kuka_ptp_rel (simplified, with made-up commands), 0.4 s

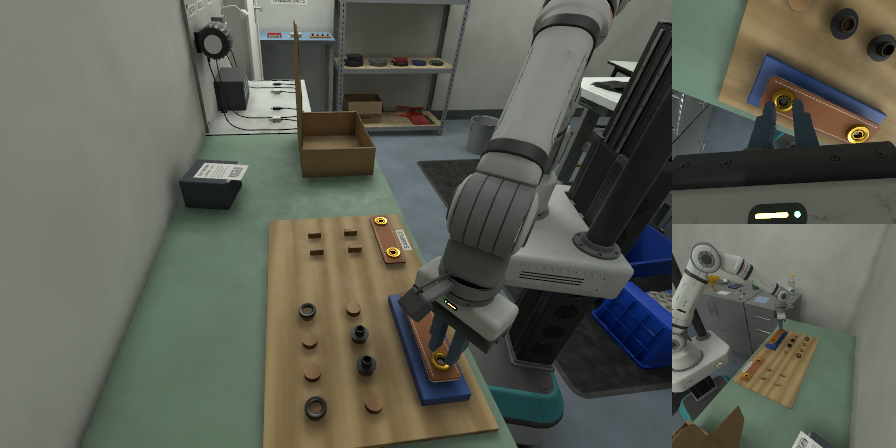R joints -66 32 95 0 53 18, 284 514 80, -1 -1 -100, 74 -67 0, 17. Torso joints 410. Camera 396 825 501, 11 -80 -60, -99 -16 3

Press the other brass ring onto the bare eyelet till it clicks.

PTP_REL {A1 -0.06, A2 -4.36, A3 -4.36, A4 -0.05, A5 8.68, A6 0.13}
GRIP(70.3)
